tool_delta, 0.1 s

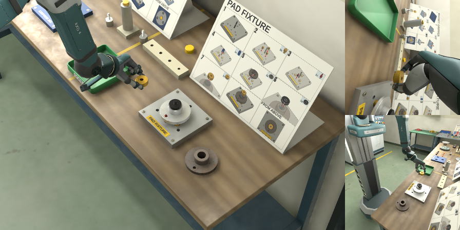R -107 1218 1201, 65 76 -5, 8 0 100, 19, tips 15 23 124, 16 71 125, 6 44 63. Camera 1320, -1 75 66, 100 1 0

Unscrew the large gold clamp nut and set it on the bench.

R542512521498500497485t502525492i503476493
